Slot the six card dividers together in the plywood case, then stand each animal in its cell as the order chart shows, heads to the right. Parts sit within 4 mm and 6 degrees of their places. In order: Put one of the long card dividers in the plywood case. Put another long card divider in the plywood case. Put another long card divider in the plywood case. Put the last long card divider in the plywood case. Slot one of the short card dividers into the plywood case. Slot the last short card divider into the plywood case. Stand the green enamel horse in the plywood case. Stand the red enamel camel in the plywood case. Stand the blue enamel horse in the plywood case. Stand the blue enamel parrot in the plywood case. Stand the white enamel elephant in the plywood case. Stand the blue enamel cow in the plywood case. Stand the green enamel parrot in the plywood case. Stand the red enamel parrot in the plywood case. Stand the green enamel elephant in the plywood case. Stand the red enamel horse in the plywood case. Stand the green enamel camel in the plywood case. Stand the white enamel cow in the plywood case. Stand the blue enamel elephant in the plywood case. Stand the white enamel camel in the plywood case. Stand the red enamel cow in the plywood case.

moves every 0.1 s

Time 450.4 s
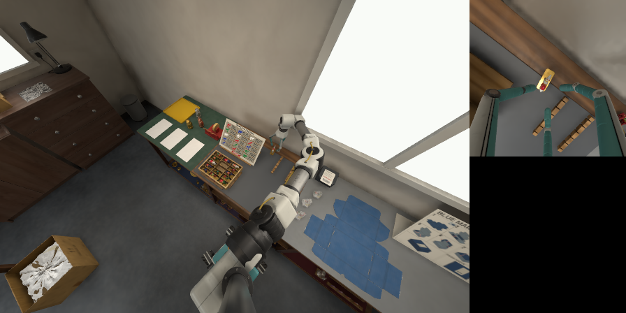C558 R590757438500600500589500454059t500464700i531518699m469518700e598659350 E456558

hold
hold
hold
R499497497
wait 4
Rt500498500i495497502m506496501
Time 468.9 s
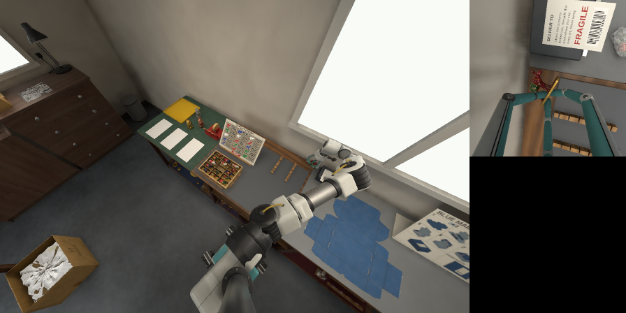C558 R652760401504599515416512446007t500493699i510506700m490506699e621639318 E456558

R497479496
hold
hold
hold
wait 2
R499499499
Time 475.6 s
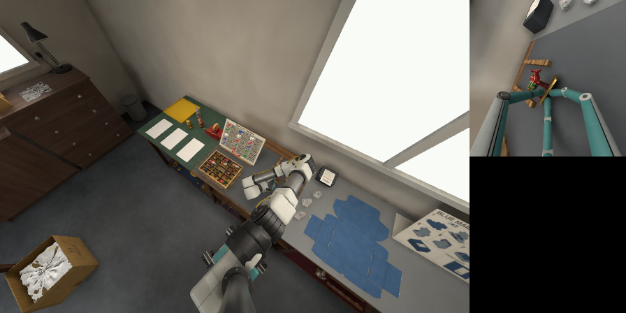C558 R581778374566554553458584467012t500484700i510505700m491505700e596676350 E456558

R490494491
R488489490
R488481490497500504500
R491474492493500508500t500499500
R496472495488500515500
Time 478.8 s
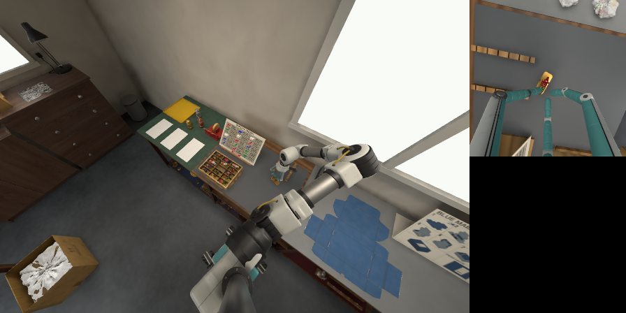C558 R582757372500600500419500442020t500475700i510506700m490506700e612616322 E456558

Rt500490500
Rt500490500
Rt500492500
Rt500496500
hold
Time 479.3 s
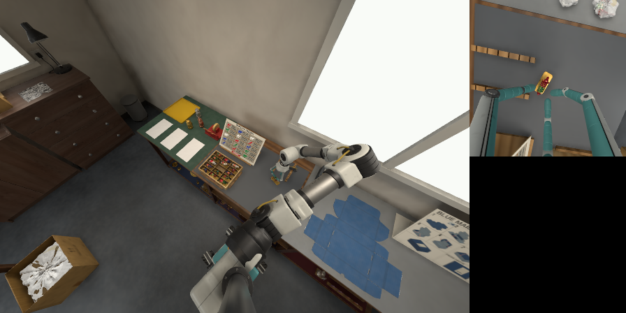C558 R582757372500600500419500442029t500463700i511507700m489506700e612616322 E456558

hold
R500511499
R500523499501501500500
R500532500
R500531500
R501524500
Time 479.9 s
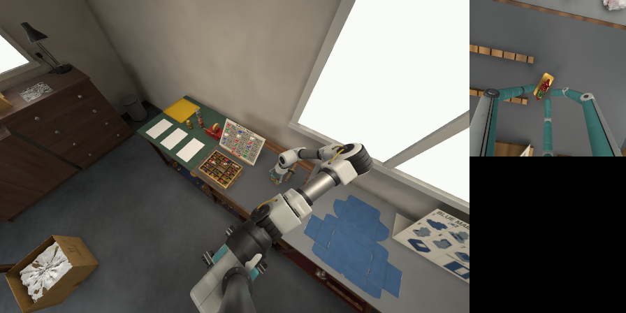C558 R582766372500600500418500442029t500462700i511507700m489506700e612621327 E456558

R502515501
R502507501
hold
hold
hold
Rt500508500i495496500m505496500
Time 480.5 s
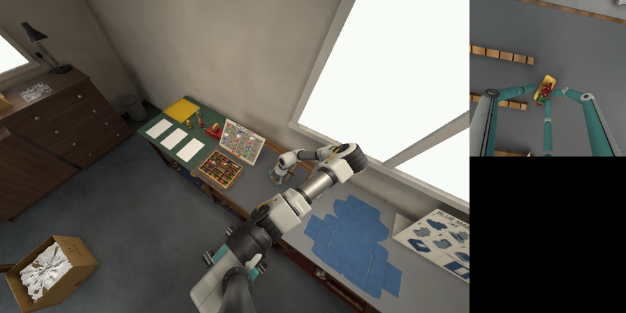C558 R583771373500600501418500442029t500462700i511507700m489507700e611624329 E456558

Rt500503502m504497501
Rt500503502
Rt500504501m505496500
Rt500507500m506495498
Rt500507500m505497498
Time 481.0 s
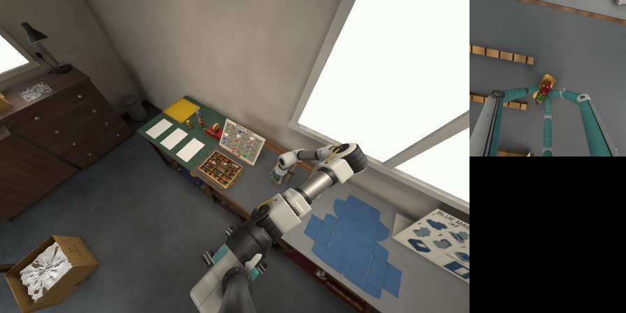C558 R583771373500600501418500442015t500471701i506503700m495503700e611624329 E456558

Rt500507500m502499498
Rt500507500m500501499
Rt500507500m499501500
Rt500508499m498501500
hold
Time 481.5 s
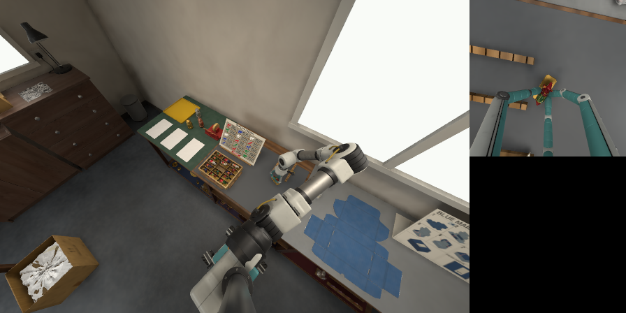C558 R583771373500600501418500442011t500478702i506504700m495504700e611624329 E456558

Ri499498499m498498500
Ri498497498m498496500
R499498498i498495498m498494500
R499493498i498494497m499492499
R499486499
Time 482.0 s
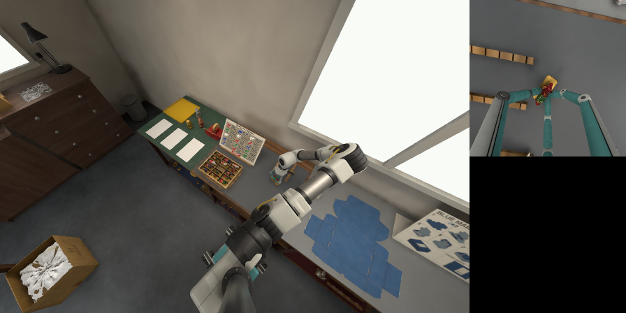C558 R583770373500600501418500442011t500478702i505504699m493503700e611624329 E456558

R499476499
R499467499
R499464499e504485482
R499467499e504488483
R499477499
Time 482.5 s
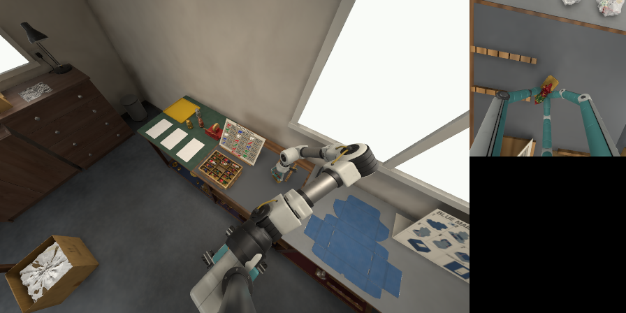C558 R583758373500600501418500442010t500478702i504503698m493502699e612616322 E456558

hold
hold
hold
R500499499
R498497499
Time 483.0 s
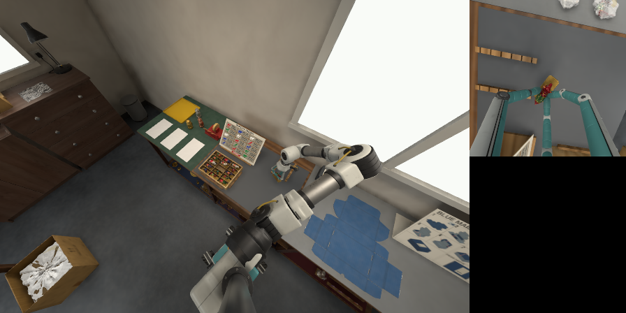C558 R583756373500600501418500443010t500478702i504503698m493502699e612615321 E456558

R490488501
R478479503500499499500
R457478507500497499500
R438483511501495499500
R425491514502492499500e489522535
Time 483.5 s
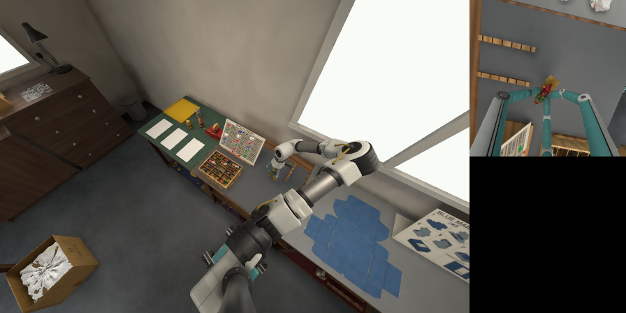C558 R571749375501600501420501440010t500478702i504502698m493502699e609613324 E456558

R420496515503490499500
R419498515504488499500
R420499514504488499500
R420499514504488500500
R420499515504488500500
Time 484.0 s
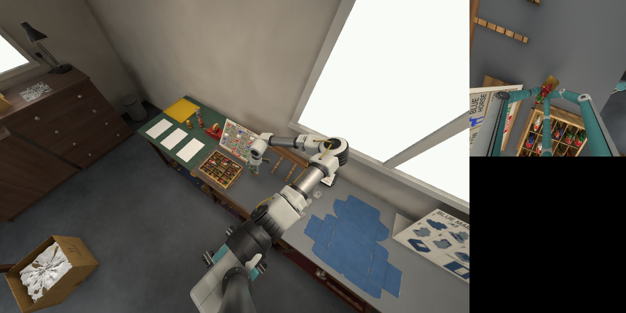C558 R537749382502600506431505428010t500478702i504502698m493502699e604633342 E456558

R420498515505488500500
R420498515505489500500
R420498514505489500500e450603528
R420499514504489500500e438584526
R421500513504490500500
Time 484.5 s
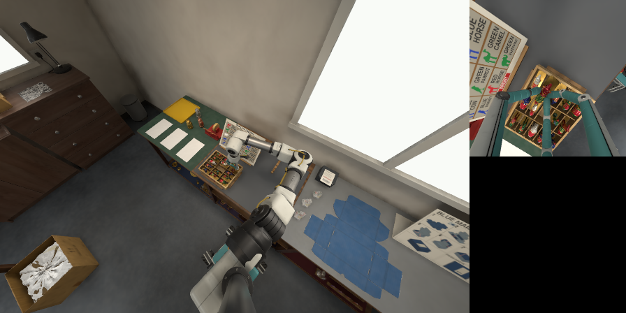C558 R502749389500599512445510417010t500478702i504502698m493502699e587677355 E456558

R425503512504492500500
R441510509503495500500
R459516506502497500500
R479513502
R492506500
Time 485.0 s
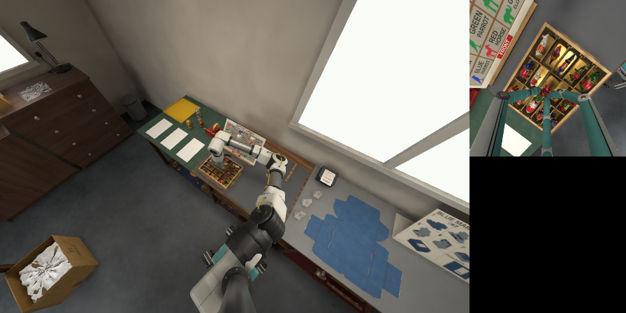C558 R479754393500599514451512414010t500478702i504502698m493502699e565693361 E456558

hold
hold
R500499499
hold
R501503498501500500500
R501508498502499500500
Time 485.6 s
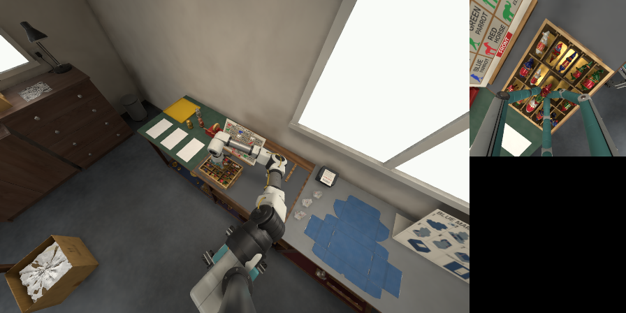C558 R479755394499599515451513414010t500478702i504502698m493502699e565693361 E456558

R501516498503499501500
R501523498503499501500
R501528498
R500528498
R500523498
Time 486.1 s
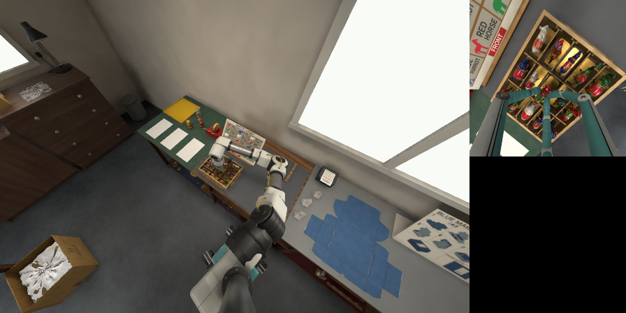C558 R479765394498598518452515413010t500478702i504502698m493502699e567696359 E456558

R500516498
R500508499
hold
hold
Ri501501502m503503500
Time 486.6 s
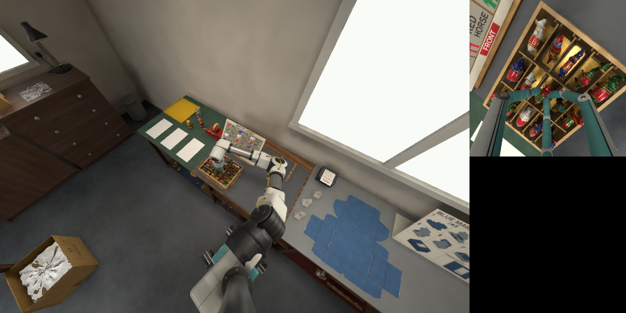C558 R479769394498598518452515413010t500478702i504502698m493502699e567697358 E456558

Ri500500502m505504500
Rt500504499i500499501m504503500
R500500497t500501500i500498499m501500500
R499501497t500498500m499498499
R499500497t500497500i501499498m498499499
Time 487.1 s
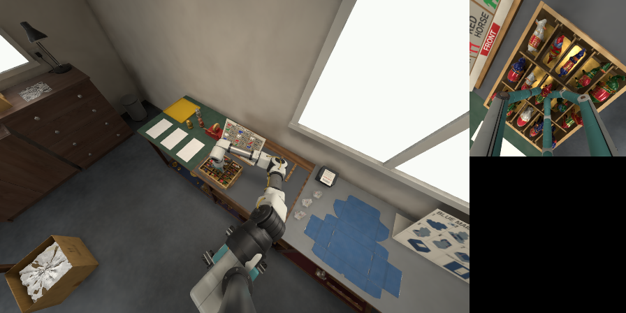C558 R479769394498598518452515414011t500478702i505504699m493502700e567697358 E456558

R498498498t500497500i502500499m497501500
R498494498t500497500i503501500m496502501
R498488498t500495500i508504501m492506501
R498476498t500492498i516510501m484511500
R498462500499500500500t500494498i516509501m486510500
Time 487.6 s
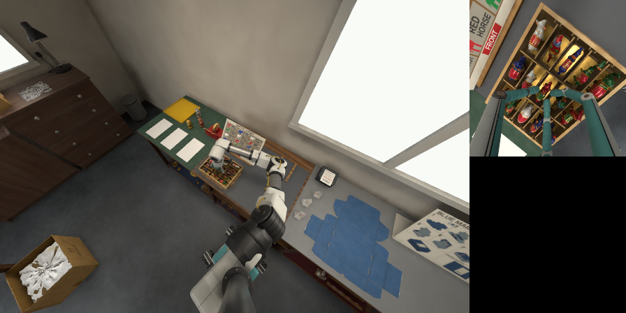C558 R478766393498598518452515413027t500471701i513507699m485507699e566696359 E456558

R493445504493500499500t500499498i510506501m491506500
R487436507487500499500t500504499
R480444510485500498500m500501500
R477460510487500499500e463484516
R482479506e475487511
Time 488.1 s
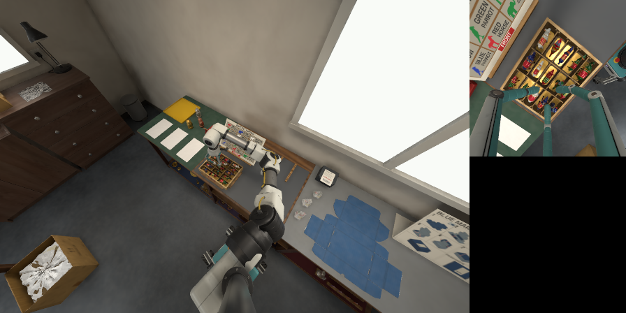C558 R473745396500600503452502412041t500472699i523513700m476513699e555691364 E456558

Re489490506
hold
hold
hold
Rt500497500i503502500m497502500
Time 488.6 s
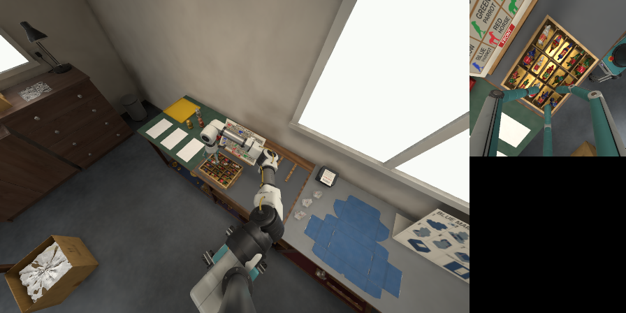C558 R470742396500600500452500412041t500472699i523513700m476514699e552688366 E456558

Rt500492500i508505500m492504500
Rt500487500i512507500m488507500
Rt500484500i515508500m486508500
Rt500484500i514508500m486508500
hold
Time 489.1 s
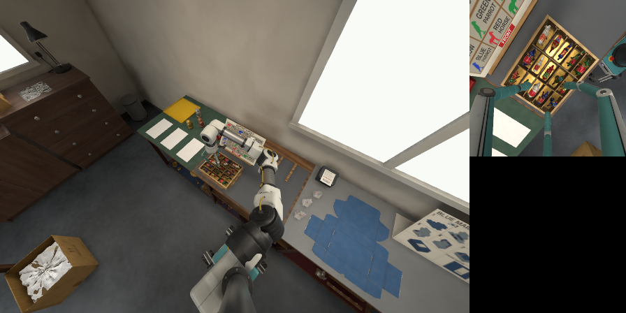C558 R470742396500600500452500412083t500451699i541524700m458524700e552688366 E456558

hold
hold
hold
hold
hold
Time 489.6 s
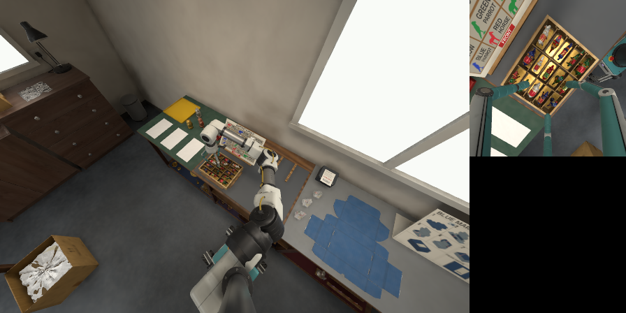C558 R470742396500600500452500412089t500449699i544525700m456525699e552688366 E456558

hold
hold
hold
hold
hold
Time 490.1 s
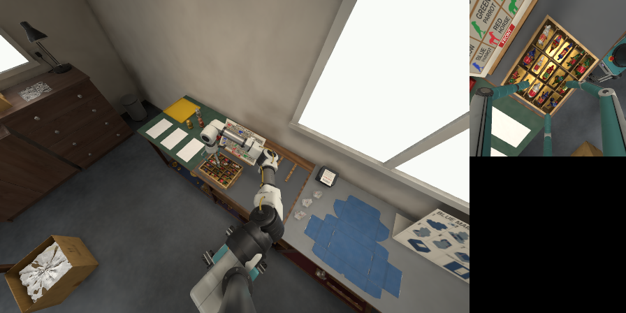C558 R470742396500600500452500412089t500449699i544525700m456525699e552688366 E456558

done
